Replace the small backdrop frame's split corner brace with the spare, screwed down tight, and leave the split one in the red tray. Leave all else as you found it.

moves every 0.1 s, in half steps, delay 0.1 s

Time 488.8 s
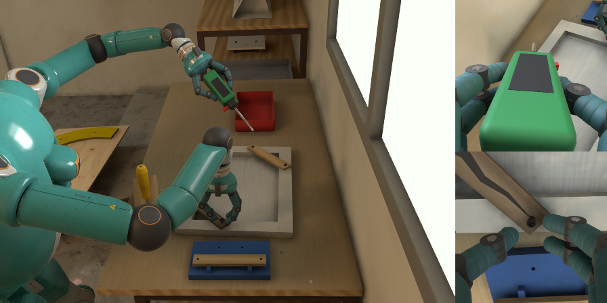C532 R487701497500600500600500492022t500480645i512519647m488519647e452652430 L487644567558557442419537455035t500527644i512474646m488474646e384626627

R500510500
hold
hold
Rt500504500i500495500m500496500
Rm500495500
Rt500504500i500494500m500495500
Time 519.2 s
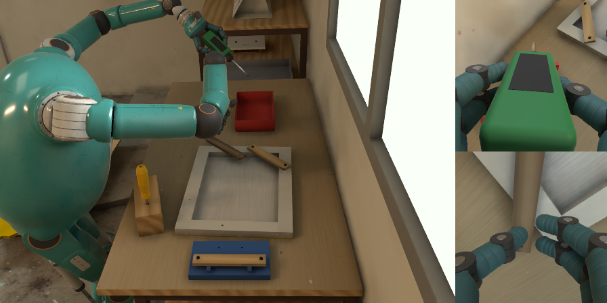C532 R484691605500600500435500424004t500490645i512511646m488510647e478645530 L484644661569557455430537439035t500527644i512474646m488474646e372626699

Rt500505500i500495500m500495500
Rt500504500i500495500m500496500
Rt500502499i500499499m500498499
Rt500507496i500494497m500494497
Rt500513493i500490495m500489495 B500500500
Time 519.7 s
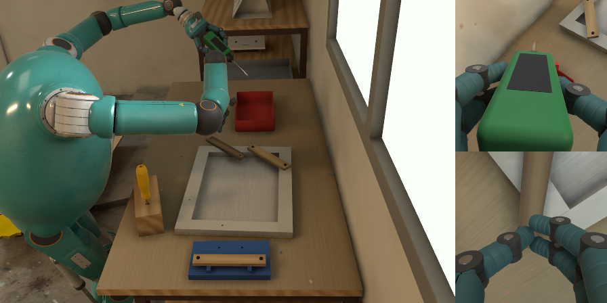C532 R484691606500600500435500424000t500495644i512506646m488505646e478645532 L484644662569557455430537439035t500526644i512474646m488474646e372626700

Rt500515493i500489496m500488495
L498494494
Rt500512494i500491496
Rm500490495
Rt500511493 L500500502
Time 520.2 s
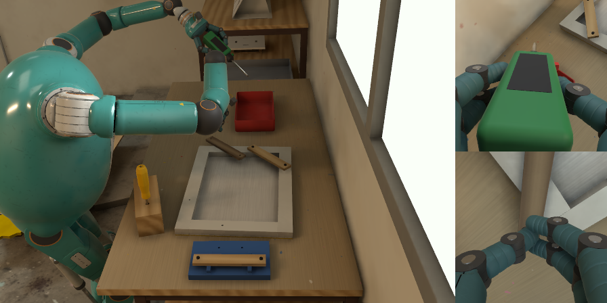C532 R484691606500600500435500424000t500498644i512503645m488503646e478645531 L484644662569557455430537439035t500526644i512474646m488474646e372626699

R509502489500502500500t500505496i500496498m500496497
R520506473500506500500t500489500i500511501m500511500
R528508466500510500500t500474502i500522502m500522502
R529510464500510500500t500473502i500526502m500523502
R529508464500508500500t500480501m500519501
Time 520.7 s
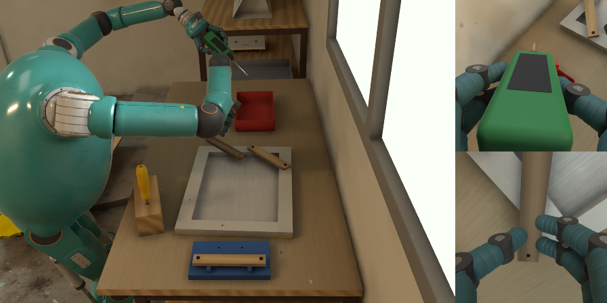C532 R488692600500600500432500427017t500482645i512516647m488516647e479645527 L484644661569557455430537439035t500526644i512474646m488474646e372626699

R529508464500508500500
R529510464500510500500t500497500i500503500
R529510464500510500500
R528510466500510500500t500501500i500499499m500500499
R528510466500508500500m500499499
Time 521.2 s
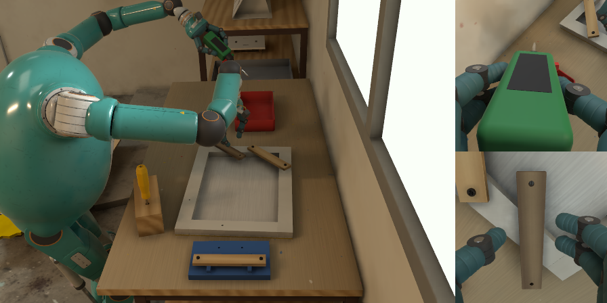C532 R496694591500600500426500433045t500468645i512530647m488530647e480646518 L484644661569557455430537439035t500526644i512474646m488474646e372626699

R522516473500506500500m500499500
R511520487
R502518496
hold
hold
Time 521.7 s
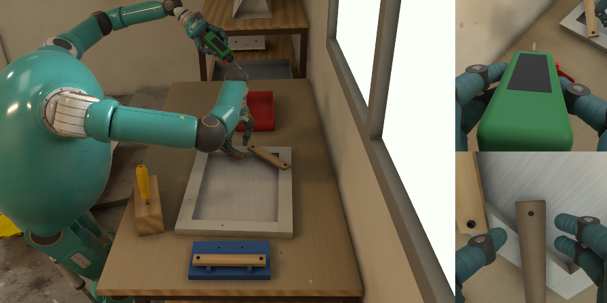C532 R500699586500600500423500436043t500469645i512529646m488529647e479648514 L484644662569557455430537439035t500526644i512474646m488474646e372626699

hold
R500518500
R500534498
R500538498
R500528500
R498516500
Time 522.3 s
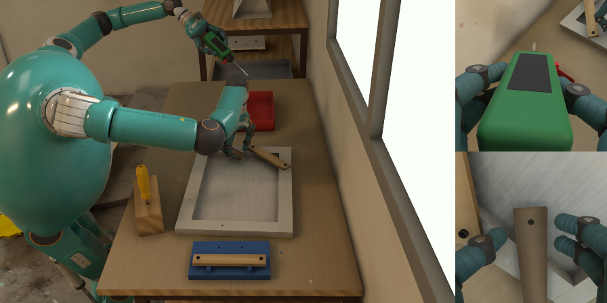C532 R500705586500600500424500436043t500469645i512529646m488529647e479651514 L484644661569557455430537439035t500526644i512474646m488474646e372626699

hold
hold
Rt500503501i500496500m500496500
Rt500504500m500495500
Ri500496500m500495500
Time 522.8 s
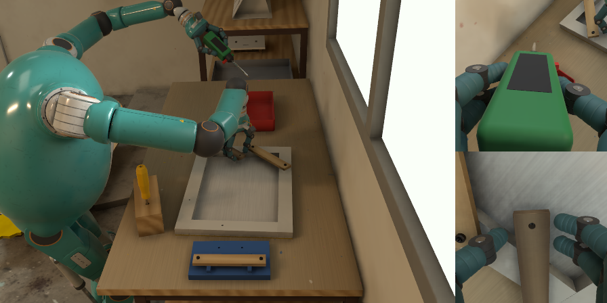C532 R500705586501600501423501436039t500470645i512526646m488526647e479651513 L484644662569557455430537439035t500526644i512474646m488474646e372626699

Rt500505500i500496500m500495500
Ri500496500m500495500
Ri500496500m500495500
Rt500505500i500496500m500495500
Rt500505500i500496500m500495500
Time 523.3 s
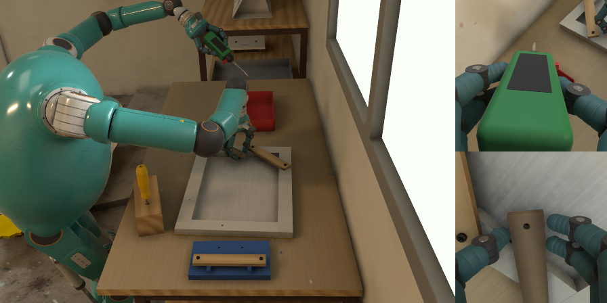C532 R500705586501600501423501436032t500472646i512522646m488520647e479651513 L484644661569557455430537439035t500526644i512474646m488474646e372626699

Rt500501500i500496501m500500499
Ri500496501m500501500
Ri500498500
R498506498t500508498i500496498m500494499
Rt500514496i500492496m500489497
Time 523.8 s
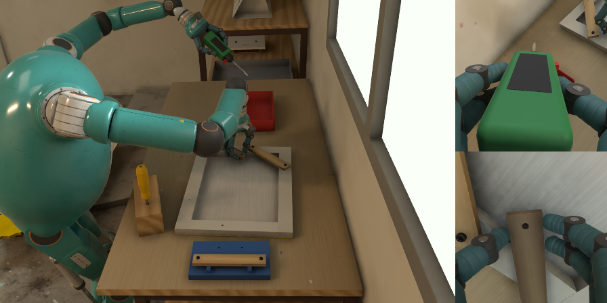C532 R500705586501600501423501436030t500472646i512518647m488519647e479651513 L484644661569557455430537439035t500526644i512474646m488474646e372626699

Rt500519494i500489495m500486495
Rm500488496
hold
hold
hold
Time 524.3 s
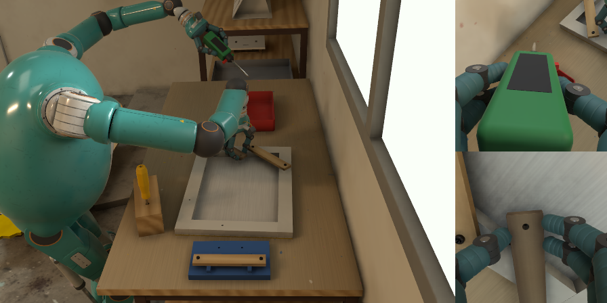C532 R500706586500600501423501436027t500474645i512517646m488518646e479651513 L484644661569557455430537439035t500526644i512474646m488474646e372626699

hold
R498486500
R500466500
R502442500498502500500
R504432500498506500500
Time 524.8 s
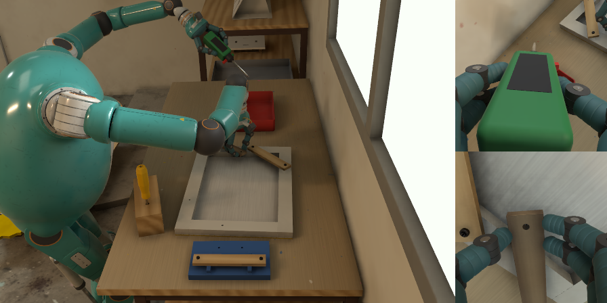C532 R500699586500600500423500436027t500474645i512517646m488518647e479648514 L484644661569557455430537439035t500526644i512474646m488474646e372626699

R516446503500520500500
R532468504500536500500
R539488509500548502500
R543498509500554500500
R545502509498554500500
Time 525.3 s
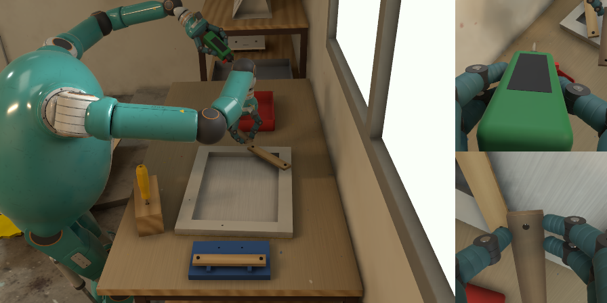C532 R508691588500600500406500466027t500474645i512517646m488518647e480643518 L484644662569557455430537439035t500526644i512474646m488474646e372626699

R545502509498554500500
R543502509500552500500
R540502507500546500500
R530502506500536500500
R520502503500526498500
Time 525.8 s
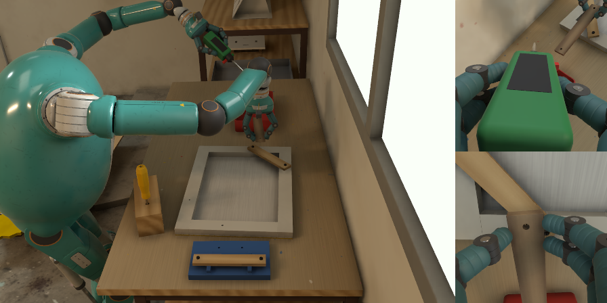C532 R519692589499600500400499509027t500474645i512517646m488518647e479641526 L484644661569557455430537439035t500526644i512474646m488474646e372626699

R510500503500514498500
R504500500
hold
hold
Rt500516495m500487495
B502504502
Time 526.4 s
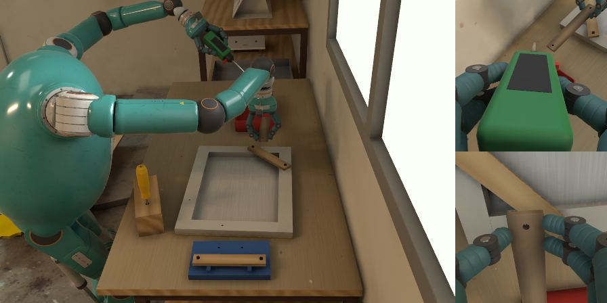C532 R520692590500600500401500515027t500474645i512517646m488518647e479641527 L484644662569557455430537439035t500526644i512474646m488474646e372626699

B506510506
B510517511
B514523514
B517528517
B519532519
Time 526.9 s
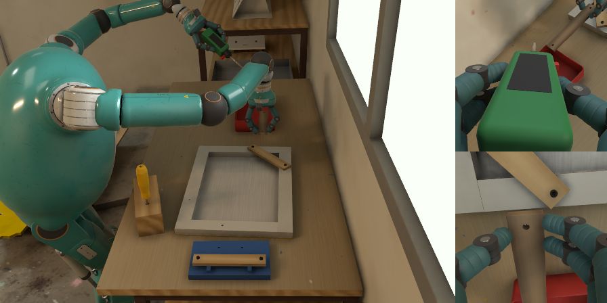C532 R520692607500600500401500511027t500474645i512517646m488518647e482641543 L482644677571557458432537436035t500526644i512474646m488474646e367626711

B519534521
B520535522
B519534521
B518531519
B515526516
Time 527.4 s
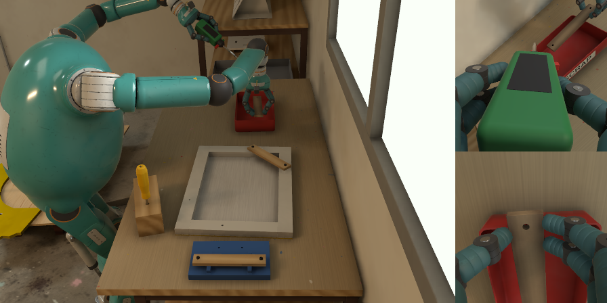C532 R518692640500600500400500503027t500474645i512517646m488518647e485641573 L474644707574557464437537431035t500526644i512474646m488474646e358626731

Lt500467485i500528489m500528489 B512521513
B509515509
B505508505
hold
hold
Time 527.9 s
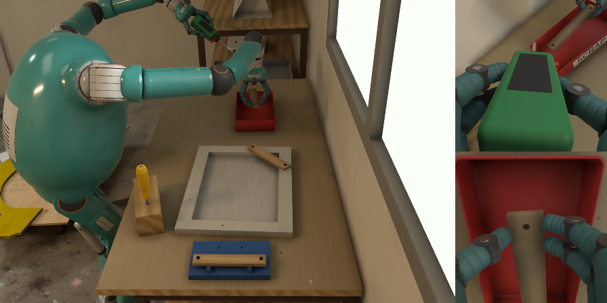C532 R516692653500600500400500500027t500474645i512517646m488518647e486641584 L471644719575557466440537429035t500526644i512474646m488474646e354626739

hold
hold
hold
hold
hold
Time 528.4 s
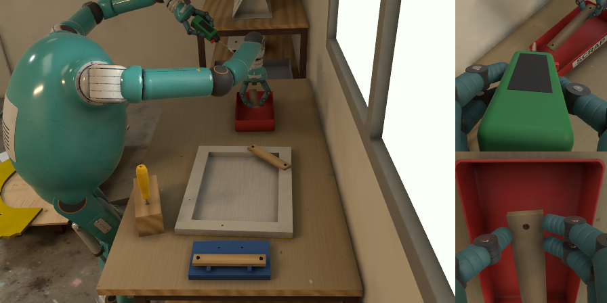C532 R516692652500600500400500500027t500474645i512517646m488518647e486641584 L471644718575557466439537430035t500526644i512474646m488474646e354626739

hold
R504524500500502500500
R506550498
R504560498500502500500
R502556500
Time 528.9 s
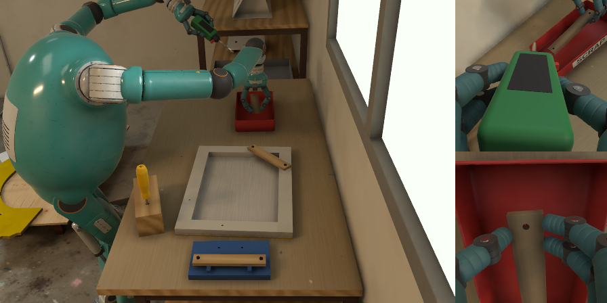C532 R517700652500600500400500502027t500474645i512517646m488518646e485645585 L471644718575557466439537430035t500526644i512474646m488474646e354626739

R500548500
R500538500
R498528500
R498520500
hold
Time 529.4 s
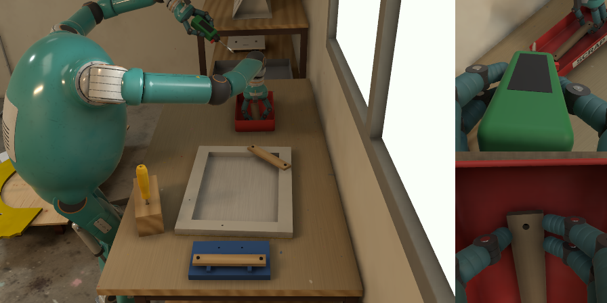C532 R517710652500600500400500502027t500474645i512517646m488518646e483649585 L471644718575557466439537430035t500526644i512474646m488474646e354626739

R500502500
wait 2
Rt500508498i500495499m500493498
Rt500501500i500499500m500499500
Rt500498500i500501500m500501500
Rt500497500i500502500m500502500
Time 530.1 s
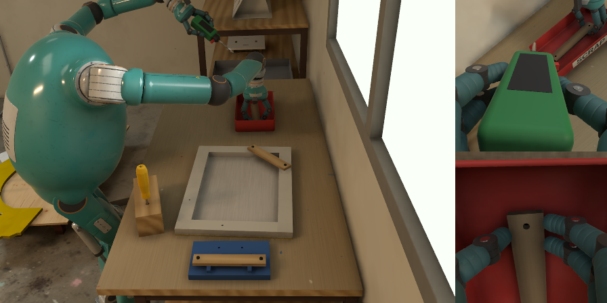C532 R517710652500600500400500502029t500473645i512519646m488519647e483649585 L471644718575557466439537430035t500526644i512474646m488474646e354626739

Rt500496500i500504500m500504500
Rt500495500i500509500m500510500
Rt500494500m500511500
Rt500494500m500510499
Ri500503500m500507499
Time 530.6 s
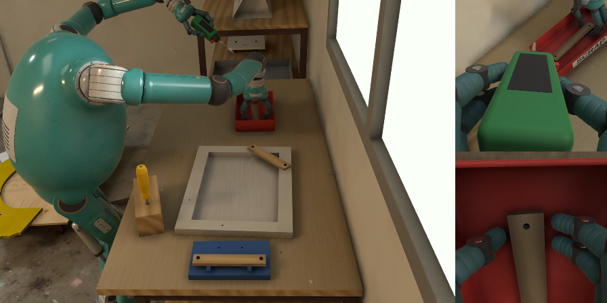C532 R518710652500600500400500502043t500467645i512527646m488528647e483649585 L471644718575557466439537430035t500526644i512474646m488474646e354626739

Rt500501501m500501500
Rt500504500i500498500m500496500
Rt500511498i500492498m500490499
Rt500516496i500488497m500486497
Rt500515496
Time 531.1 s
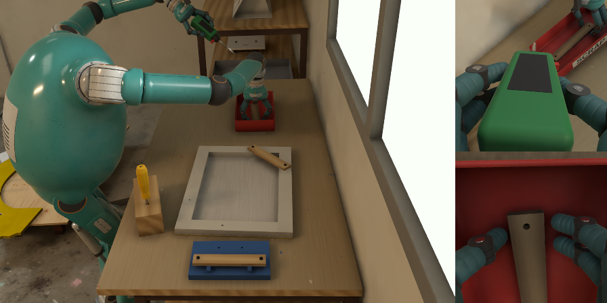C532 R518710652500600500400500502036t500472644i512524646m488526646e483649585 L471644718575557466439537430035t500526644i512474646m488474646e354626739

R500486500t500495502i500507502m500505502
R500460500t500492503i500510502m500509502
R502440500t500491503i500510502m500509502
R500432500t500496501i500504501m500504501
R500440498t500500499i500500499m500501500
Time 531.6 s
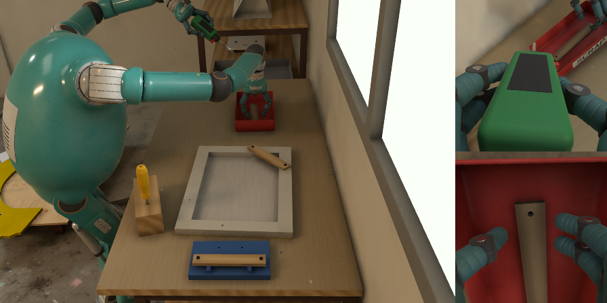C532 R518701652500600500400500502044t500469646i512530647m488530647e484646585 L471643718575557466439537430035t500526644i512474646m488474646e354626739

R502452500t500501499i500498499m500499499
R500472500m500499500
R500486500m500499500
hold
hold
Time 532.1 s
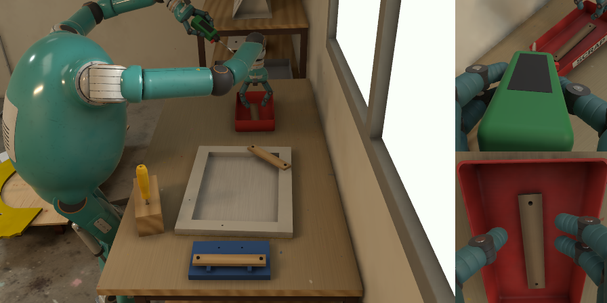C532 R518692652500600500400500502043t500469645i512529646m488529647e486641584 L471644718575557466439537430035t500526644i512474646m488474646e354626739

hold
B499499499
B498496494
B496491487
B494486481
B492481475
B490477469
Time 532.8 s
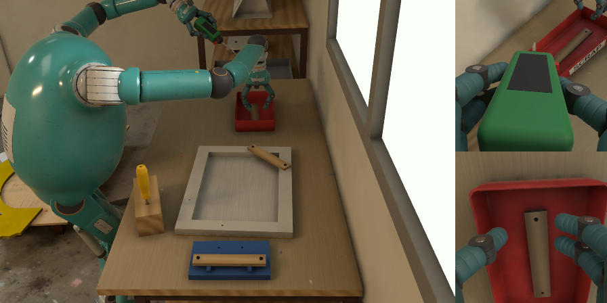C532 R520692644500600500400500505043t500469645i512529646m488529647e485641577 L475644711573557463437537432035t500526644i512474646m488474646e359626735

B488474464
B487471460
B485468456
B484466452
B483465450
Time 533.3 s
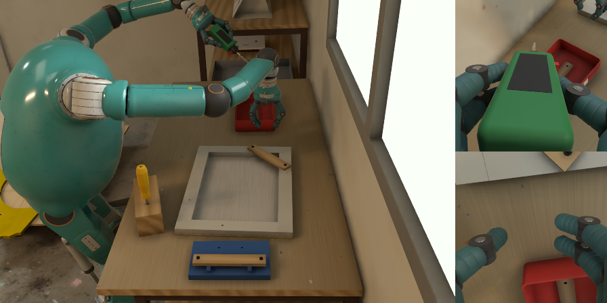C532 R526692601500600500402500521043t500469645i512529646m488529647e481641537 L493644675567557452427537442035t500526644i512474646m488474646e384626715

B482464448
B482463448
B483463448
B483464450
B483465452
